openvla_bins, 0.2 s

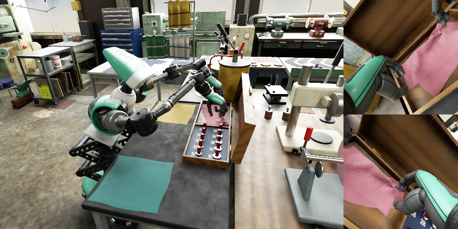R 230 -2 1127, 3 88 48, 100 1 -7, 29, tips 15 25 124, 24 69 125, 6 69 125, -10 41 66, -22 39 60. L 255 -97 1310, 2 88 48, -91 -18 36, 30, tips 15 -25 124, 23 -69 125, 6 -70 125, -10 -40 67, -21 -39 59. Base. Camera 606, -3 -88 -47

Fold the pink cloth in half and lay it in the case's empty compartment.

128 128 128 128 128 128 78 128 128 128 128 128 128 128 128 128 128 128 128 128 128 128 128 128 128 128 128 128 80 128 128 128 128 128 128 128 128 128 128 128 128 128 128 128 128 128 128
